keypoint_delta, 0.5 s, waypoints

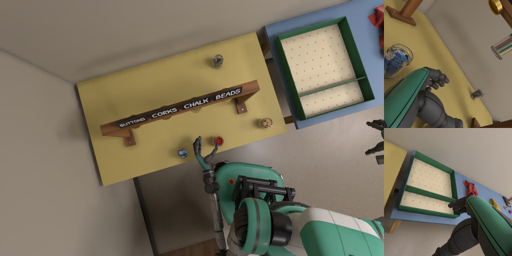R 693 894 21, 0 100 0, 14 0 99, 96, tips 15 -12 123, 21 106 124, 4 106 125, -13 107 122, -28 104 102. L 72 1138 5, 41 10 91, 91 -17 -39, 80, tips 15 1 124, 21 -94 125, 4 -95 126, -13 -95 122, -27 -92 108. Base. Camera 1247, -1 100 7, 100 1 0

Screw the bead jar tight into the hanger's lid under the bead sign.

R500500501 L517527439512536481518502499t501500500i500500500m500499500r500499500l499497499 B500500500
